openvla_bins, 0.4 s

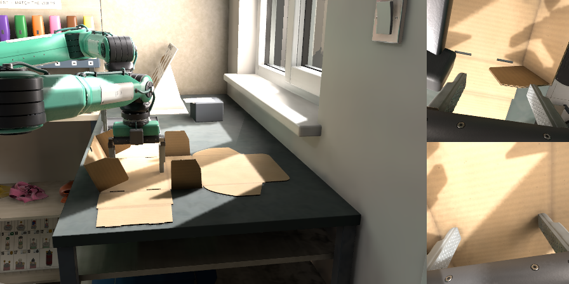R -193 68 1083, -1 96 29, 98 -4 17, 109. L -251 -46 1178, 1 96 28, -98 6 -16, 86. Base. Camera 394, 1 -96 -29

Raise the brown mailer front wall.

128 127 128 128 128 128 255 150 138 135 127 127 133 198 128 128 128
